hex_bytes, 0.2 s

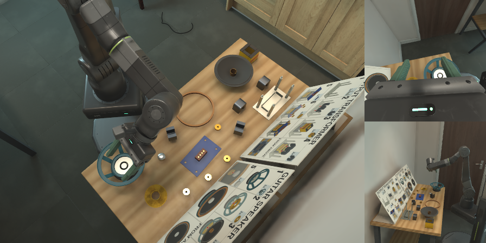R -209 757 220, -61 67 -42, -59 -2 81, 76. Camera 996, -3 91 42, 100 4 0

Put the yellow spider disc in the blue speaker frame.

62F66787085C7157974F2
